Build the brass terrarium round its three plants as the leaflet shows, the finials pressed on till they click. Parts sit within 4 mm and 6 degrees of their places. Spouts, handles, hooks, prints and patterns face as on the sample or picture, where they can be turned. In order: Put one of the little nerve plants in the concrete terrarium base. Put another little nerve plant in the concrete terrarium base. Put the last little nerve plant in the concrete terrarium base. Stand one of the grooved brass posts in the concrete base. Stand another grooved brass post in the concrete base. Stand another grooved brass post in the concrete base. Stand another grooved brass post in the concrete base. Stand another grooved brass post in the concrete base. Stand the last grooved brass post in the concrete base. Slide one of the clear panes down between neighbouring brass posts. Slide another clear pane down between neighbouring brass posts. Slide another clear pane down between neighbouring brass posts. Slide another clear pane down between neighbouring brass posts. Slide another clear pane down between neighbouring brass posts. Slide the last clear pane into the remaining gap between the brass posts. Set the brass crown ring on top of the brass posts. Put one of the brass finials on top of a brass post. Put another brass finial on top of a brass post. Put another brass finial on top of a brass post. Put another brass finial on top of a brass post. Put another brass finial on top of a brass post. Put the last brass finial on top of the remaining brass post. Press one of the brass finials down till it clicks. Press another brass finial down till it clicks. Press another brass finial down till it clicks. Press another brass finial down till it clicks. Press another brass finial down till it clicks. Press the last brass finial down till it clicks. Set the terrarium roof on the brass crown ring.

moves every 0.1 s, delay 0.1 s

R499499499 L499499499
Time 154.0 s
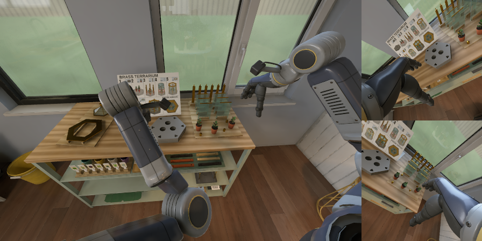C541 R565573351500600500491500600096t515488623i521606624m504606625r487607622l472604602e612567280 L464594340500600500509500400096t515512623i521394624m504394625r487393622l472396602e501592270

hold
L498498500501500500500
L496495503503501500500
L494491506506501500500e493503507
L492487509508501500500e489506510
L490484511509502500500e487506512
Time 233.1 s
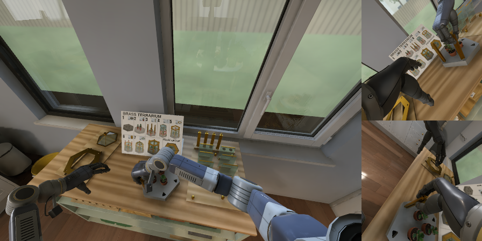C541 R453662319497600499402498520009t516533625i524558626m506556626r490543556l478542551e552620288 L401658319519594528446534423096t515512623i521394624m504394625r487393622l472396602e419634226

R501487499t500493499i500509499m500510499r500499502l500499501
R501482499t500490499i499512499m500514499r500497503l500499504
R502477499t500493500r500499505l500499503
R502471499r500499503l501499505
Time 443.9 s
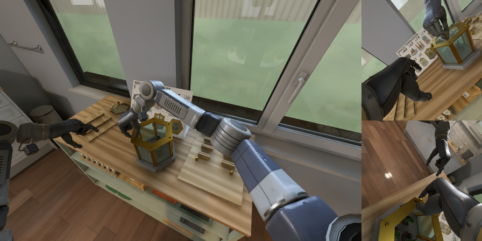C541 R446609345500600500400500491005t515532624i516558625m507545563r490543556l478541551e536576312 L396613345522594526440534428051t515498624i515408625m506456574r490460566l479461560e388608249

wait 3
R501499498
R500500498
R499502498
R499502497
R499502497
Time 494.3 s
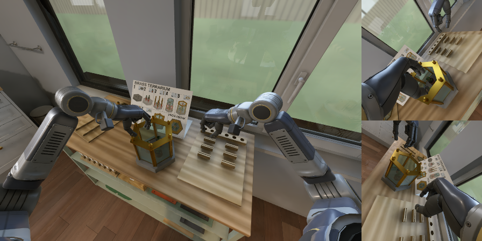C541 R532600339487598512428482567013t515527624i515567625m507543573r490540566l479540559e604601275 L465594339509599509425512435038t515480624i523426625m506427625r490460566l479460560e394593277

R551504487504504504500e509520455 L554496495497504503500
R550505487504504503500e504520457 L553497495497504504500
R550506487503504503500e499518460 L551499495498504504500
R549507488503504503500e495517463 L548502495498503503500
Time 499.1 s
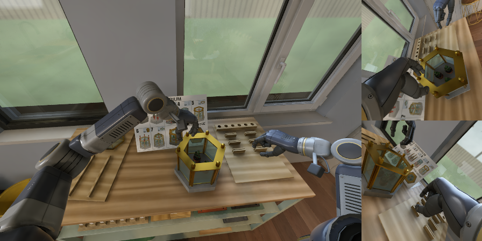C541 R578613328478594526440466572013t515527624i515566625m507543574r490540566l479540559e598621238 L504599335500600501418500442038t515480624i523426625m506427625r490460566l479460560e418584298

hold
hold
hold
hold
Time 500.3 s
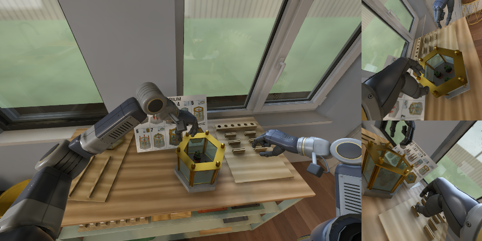C541 R577613328477594526440465572013t515527624i515566625m507543574r490540566l479540559e597621238 L504600335500600501418500442038t515480624i523426625m506427625r490460566l479460560e417584297

R497498499 L497509498
R497498499500499500500 L497508498
L497507498
L498505498
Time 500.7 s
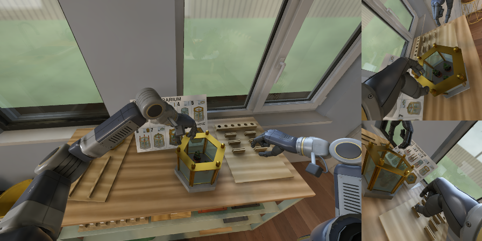C541 R576612328477594526439465571013t515527624i515566625m507543574r490540566l479540559e597621239 L503604335500600501418500442038t515480624i523426625m506427625r490460566l479460560e415588295

L498503498
hold
hold
hold
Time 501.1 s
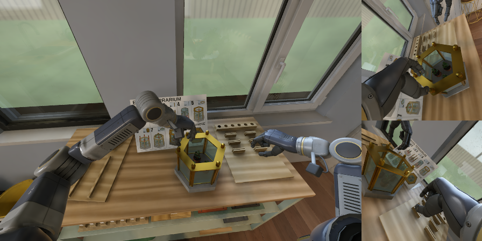C541 R576612328477594526439465571013t515527624i515566625m507543574r490540566l479540559e597621239 L502606334500600501418500442038t515480624i523426625m506427625r490460566l479460560e415588295

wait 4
L500503500499500499500
L500507500
L500508499
L499506499
L498507499
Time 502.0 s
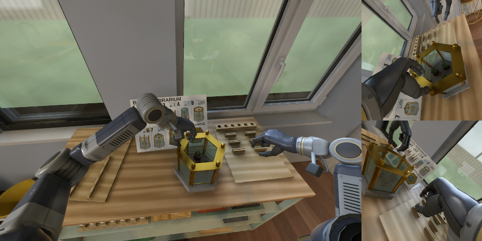C541 R576612328477594526439465571013t515527624i515566625m507543574r490540566l479540559e597621239 L503608335500600500418500442038t515480624i523426625m506427625r490460566l479460560e415590294

L498508498
L498512498
L497515499t500501501
L497515500t500502501
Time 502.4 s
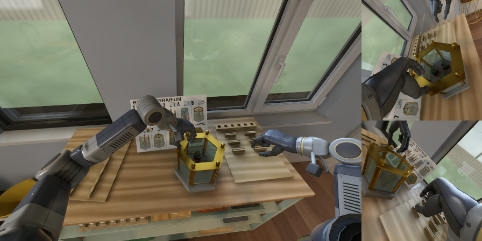C541 R576612328477594526439465571013t515527624i515566625m507543574r490540566l479540559e597621239 L502609335501600500418501442036t515478623i523426625m506427625r490460566l479460560e415591295

hold
Lt500504502
Lt500505502
hold
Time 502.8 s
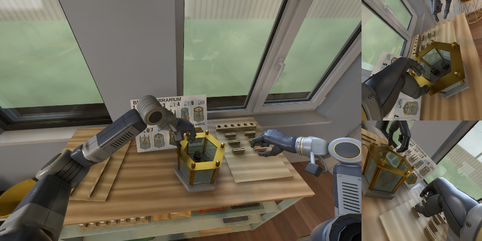C541 R576613329477594526439465571013t515527624i515566625m507543574r490540566l479540559e597621240 L502609336500600500418500442035t515477624i523426625m506427625r490460566l479460560e415591295

L497516499t500505502
L497517499t500506502
L497519499
L497520500
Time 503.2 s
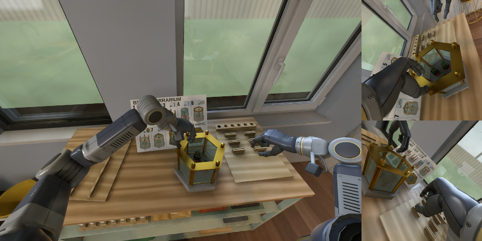C541 R576612329477594526439465571013t515527624i515566625m507543574r490540566l479540559e597621240 L502609336500600500418500442036t514478624i523426625m506427625r490460566l479460560e415591295

L497520500t501507501
R499500501
Lt501507502
Lt501507502
L497518499
L497513499
L498505499t502508502e496502497
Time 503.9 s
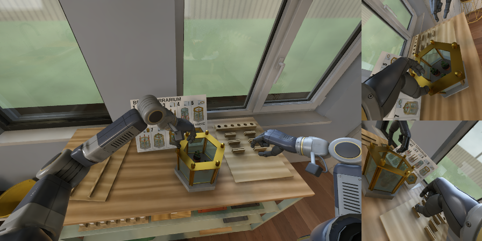C541 R576612329477594526439465571013t515527624i515566625m507543574r490540566l479540559e597621240 L502609335499600499418499442037t514479624i523426625m506427625r490460566l479460560e415591296

L500495497
L504486492
L513484479t500499500
L521491468t499495499
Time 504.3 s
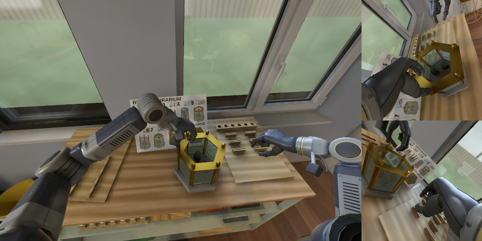C541 R576612328477594526439466571013t515527624i515566625m507543574r490540566l479540559e598620238 L504606332500600499419499442044t516486626i523426625m506427625r490460566l479460560e417588295

L525498463t499494498
L525501466t499496499e515497507
L518506475
L510510484
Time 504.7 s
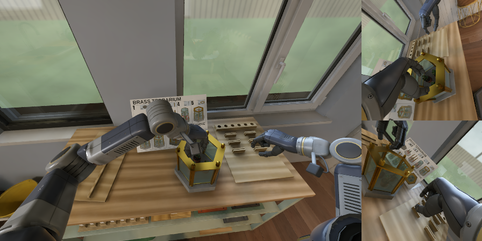C541 R576612328477594526439465571013t515527624i515566625m507543574r490540566l479540559e597620239 L514605318500600500418500442038t515480625i523426625m506427625r490460566l479460560e422588298

L503510492
L500509496
L498509499
L498512499
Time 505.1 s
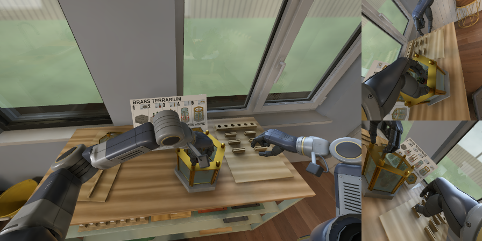C541 R576612328477594526439465571013t515527624i515566625m507543574r490540566l479540559e597620239 L516609315501600500418500442038t515479624i523426625m506427625r490460566l479460560e423590298

L497517499
L497520500
L497520501t501503501
hold
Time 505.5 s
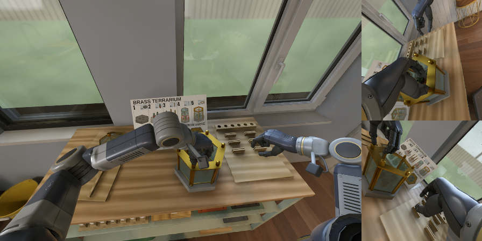C541 R576612329477594526439465571013t515527624i515566625m507543574r490540566l479540559e598621240 L516610316500600500418500442035t514476623i523426625m506427625r490460566l479460560e423591299

Lt502505502
Lt502506502
L498518500
L498513500t502507503
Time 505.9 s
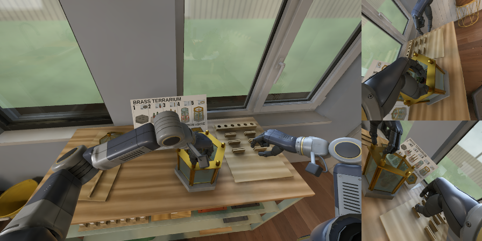C541 R576612329477594526439465571013t515527624i515566625m507543574r490540566l479540559e597621240 L516609316500600499418499442035t514477623i523426625m506427625r490460566l479460560e423590299

L498506500
L499497500
L503488499
L514485499t501501500e512488507
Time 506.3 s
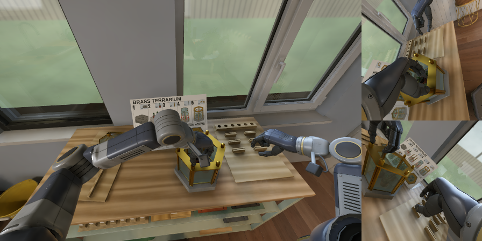C541 R576612328477594526439466571013t515527624i515566625m507543574r490540566l479540559e597620239 L516608315499600499418498442041t516483626i523426625m506427625r490460566l479460560e424589298

L526489500t499497499e522486510
L535495502e530488510
L538499504t499497499
L536502504
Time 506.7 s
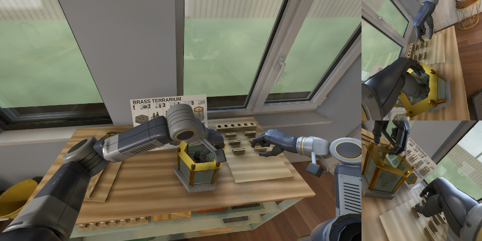C541 R576612328477594526439465571013t515527624i515566625m507543574r490540566l479540559e597621239 L526604316500600499418500442039t515481625i523426625m506427625r490460566l479460560e433584302

L530504503
L518507501
L506509499
L500509499
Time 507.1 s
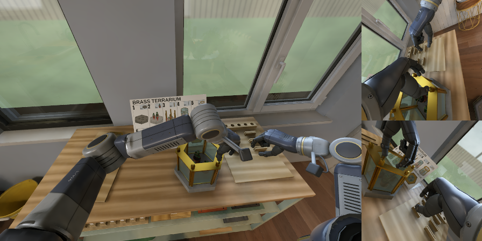C541 R576612328477594526439465571013t515527624i515566625m507543574r490540566l479540559e597621239 L539607318500600499418500442038t515480624i523426625m506427625r490460566l479460560e444584303

L499508499
R499500499 L498509499
L498513498
L497517499
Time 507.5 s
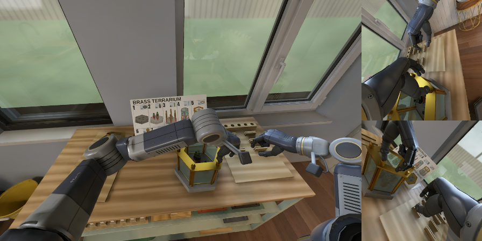C541 R576612328477594526439465571013t515527624i515566625m507543574r490540566l479540559e597621239 L540609318501600500418500442036t515478624i523426625m506427625r490460566l479460560e444585303

L497519500t500503501
L497520500
Lt501504502
hold
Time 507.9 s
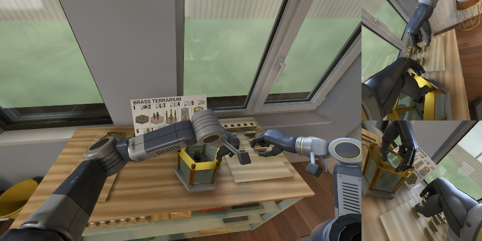C541 R576612329477594526439465571013t515527624i515566625m507543574r490540566l479540559e598621240 L540610318500600500418500442035t514477623i523426625m506427625r490460566l479460560e445586304

Lt502505502
L497518500t502506502
L497513500
L498506500t502507503e495503499
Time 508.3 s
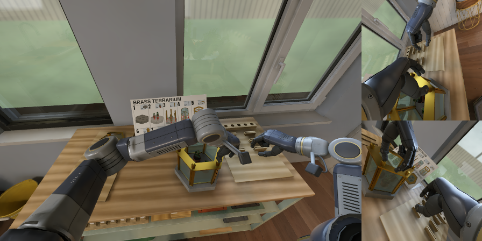C541 R576612329477594526439465571013t515527624i515566625m507543574r490540566l479540559e597621240 L540610318500600499418499442036t514477623i523426625m506427625r490460566l479460560e445585303

L500497500e497496501
L501488502t502505502
L505485510t501501500
L510489521t499497499
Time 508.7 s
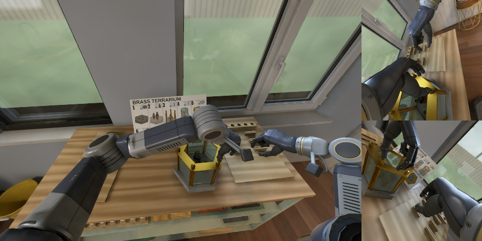C541 R576612328477594526439466571013t515527624i515566625m507543574r490540566l479540559e597621238 L541606320500600499418499442042t516484626i523426625m506427625r490460566l479460560e446582303

L513495530t499496498
L515499535t499497499
L515501534
L512503528
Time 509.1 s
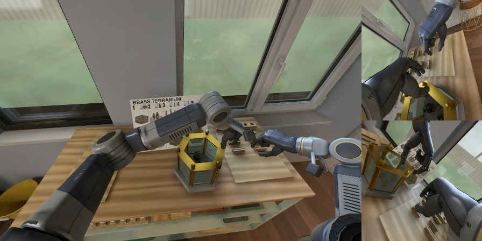C541 R576613328477594526439465571013t515527624i515566625m507543574r490540566l479540559e597621238 L547605334500600499418499442038t515480625i523426625m506427625r490460566l479460560e453579303

L507506516
L502509506
L499509500e499502500
L499508499
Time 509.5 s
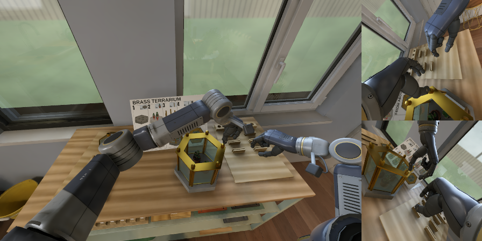C541 R576612328477594526439465571013t515527624i515566625m507543574r490540566l479540559e597621238 L549609339500600499418500442038t515480625i523426625m506427625r490460566l479460560e455579303

L499508499
L498513498
L497517499
L496520500
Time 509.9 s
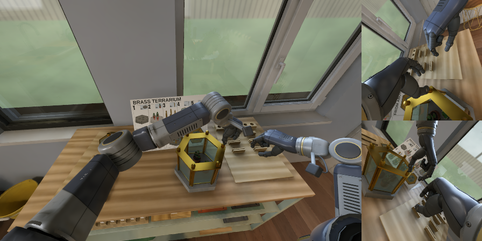C541 R576612328477594526439465571013t515527624i515566625m507543574r490540566l479540559e597621239 L550609340501600500418501442037t514478624i523426625m506427625r490460566l479460560e456580304

L496520500
Lt501503501
hold
Lt501505502
hold
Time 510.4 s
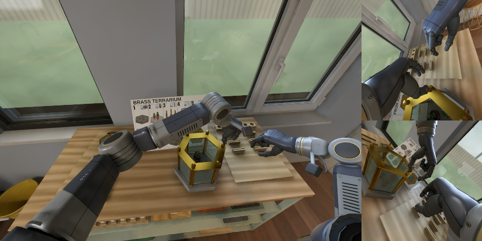C541 R576613329477594526439465571013t515527624i515566625m507543574r490540566l479540559e597621240 L550610340500600500418500442035t515477623i523426625m506427625r490460566l479460560e456580304

L498513500t501505502
L498507500t501506502
L498497500
L496488501
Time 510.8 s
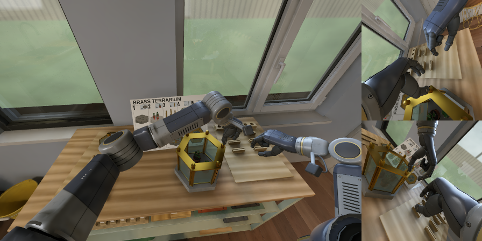C541 R576613328477594526439465571013t515527624i515566625m507543574r490540566l479540559e597621239 L549609339499600499418499442039t515480625i523426625m506427625r490460566l479460560e456579303

L491485509501500498500t500501500
L484489519t500498499
L478495527t500497499e492494503
L476498531e491495502
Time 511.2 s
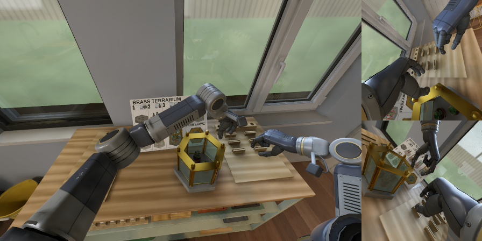C541 R576612328477594526439465571013t515527624i515566625m507543574r490540566l479540559e597621239 L544605347501600499418500442039t516481624i523426625m506427625r490460566l479460560e453577304

L478501530e494498501
L482503525e497498501
L488507515
L494509505
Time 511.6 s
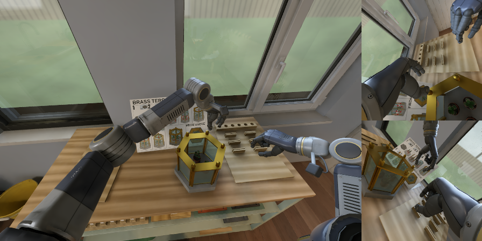C541 R576612328477594526439465571013t515527624i515566625m507543574r490540566l479540559e597621238 L536606358501600499418500442038t516480624i523426625m506427625r490460566l479460560e450576304

L498509500
L499508499
L498509499
L497513498
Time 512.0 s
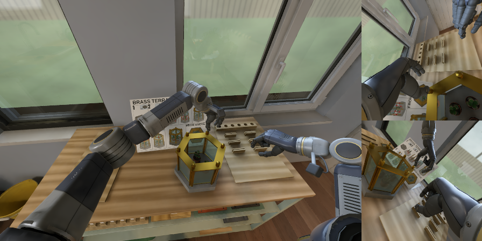C541 R576612328477594526439465571013t515527624i515566625m507543574r490540566l479540559e597621239 L536609359501600500418501442037t515479624i523426625m506427625r490460566l479460560e450578304

L497516499
L496519500t500502501
L497520500
Lt500504502
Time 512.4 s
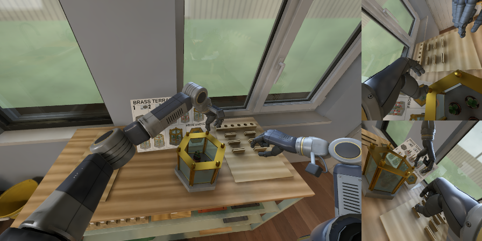C541 R576612329477594526439465571013t515527624i515566625m507543574r490540566l479540559e597621240 L536610359501600500418501442035t514477623i523426625m506427625r490460566l479460560e451579305

hold
Lt501506502
L497519501t502506502
L497515500t502506503
L497509500t502507503
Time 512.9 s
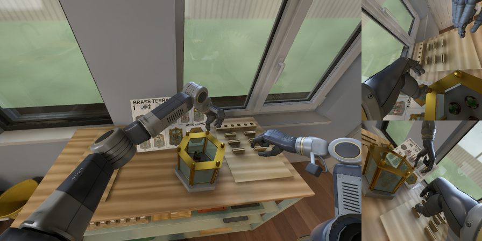C541 R576612329477594526439465571013t515527624i515566625m507543574r490540566l479540559e597621240 L536609359500600500418500442036t514477623i523426625m506427625r490460566l479460560e451578305

L497500499
L496490498
L487486497
L476487495t500498499
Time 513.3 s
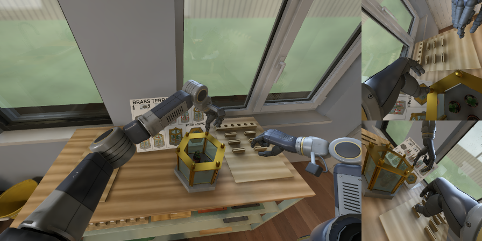C541 R576613328477594526439466571013t515527624i515566625m507543574r490540566l479540559e597620238 L535607358500600499418499442042t516483626i523426625m506427625r490460566l479460560e448577304

L466494494t499497498e470505499
L461497495t499497498e466506497
L462501497t499498499e470507496
L467503497
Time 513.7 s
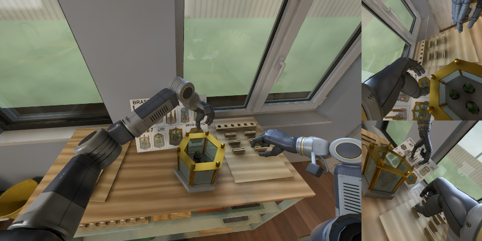C541 R576612328477594526439465571013t515527624i515566625m507543574r490540566l479540559e597621239 L520604357501600500418501442039t515480624i523426625m506427625r490460566l479460560e434580303

L478506497
L489510498
L497510499
L499508499
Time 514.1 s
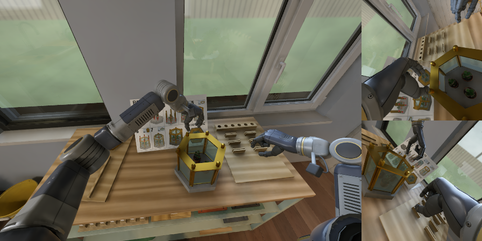C541 R576612328477594526439465571013t515527624i515566625m507543574r490540566l479540559e597621238 L512608356501600500418501442038t515480624i523426625m506427625r490460566l479460560e430584301

L499508498
L497512498
L497516499
L497519500t501503501
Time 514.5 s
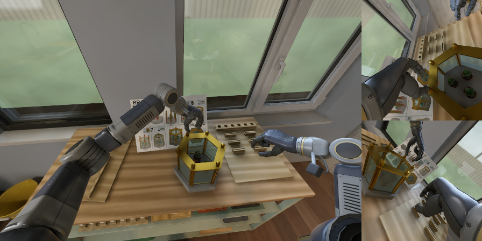C541 R576612328477594526439465571013t515527624i515566625m507543574r490540566l479540559e597621239 L512609357501600500418501442035t514477623i523426625m506427625r490460566l479460560e430585302

L497520500
Lt501505502
Lt502506502
Lt502506503
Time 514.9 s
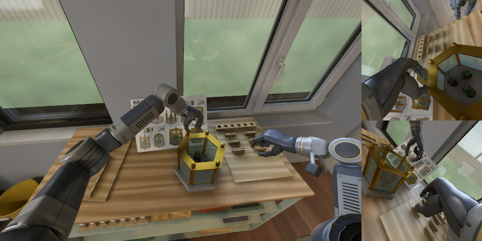C541 R576612329477594526439465571013t515527624i515566625m507543574r490540566l479540559e597621240 L512610357501600500418500442035t514476623i523426625m506427625r490460566l479460560e430585302

L498519500500500500500t502507503
L498515500t502507503
L499510501t502508502
L499505501
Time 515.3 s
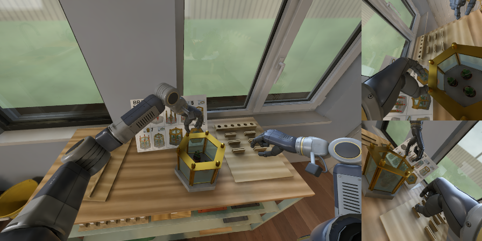C541 R576612329477594526439465571013t515527624i515566625m507543574r490540566l479540559e597621240 L512609357500600500418499442036t515478625i523426625m506427625r490460566l479460560e430584302

L499500499t502506501
L499497498
L499496498t500502500
L499491498t499497499
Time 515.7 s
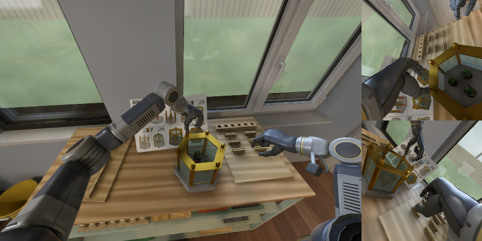C541 R576612328477594526439466571013t515527624i515566625m507543574r490540566l479540559e597621238 L512609356499600499418499442042t517484626i523426625m506427625r490460566l479460560e430584301

L499487498t498496499e499491502
L494483498500499500500t499496499
L485481497500497500500
L472487495500495499500
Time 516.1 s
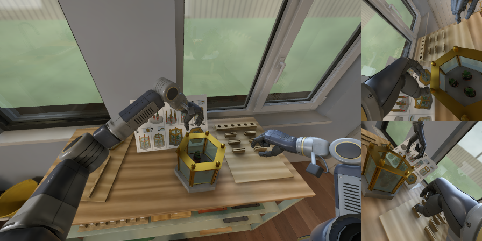C541 R576612328477594526439465571013t515527624i515566625m507543574r490540566l479540559e597621238 L511604356500600500419500442039t515481625i523426625m506427625r490460566l479460560e429581302

L460495493500492500500
L451502493500490500500e465508486
L448505494500490500500
L446508496500490500500
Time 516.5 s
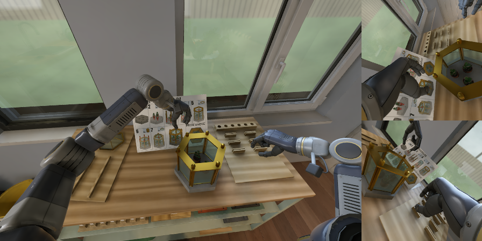C541 R576612328477594526439465571013t515527624i515566625m507543574r490540566l479540559e597621238 L493601354501600500427501432038t515480624i523426625m506427625r490460566l479460560e413584296

L446510498500489500500
L446511501500489500500e471512476
L446512502499489500500e474510476
L446513504499489501500e478510477
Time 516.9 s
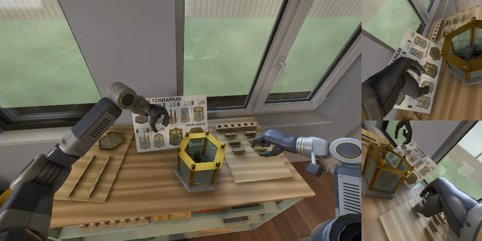C541 R576612328477594526439465571013t515527624i515566625m507543574r490540566l479540559e597621238 L470606354501600500439501421038t515480624i523426625m506427625r490460566l479460560e400591285

L446513506500489501500e482511478
L447513509500489500500e485509480
L448514511500489500500e487507482
L448515512500489501500e490505485
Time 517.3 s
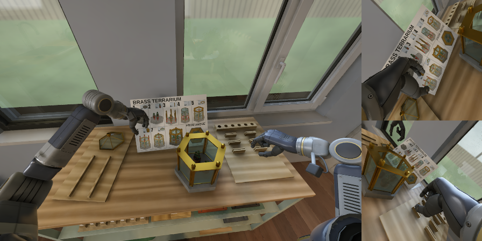C541 R576612328477594526439465571013t515527624i515566625m507543574r490540566l479540559e597621239 L449611357501600500452500412038t515480624i523426625m506427625r490460566l479460560e395594278

L449515514500489501500e493504488
L450515516500489500500e495502492
L451516518500489500500e497501496
L452517520501489500500e499499500
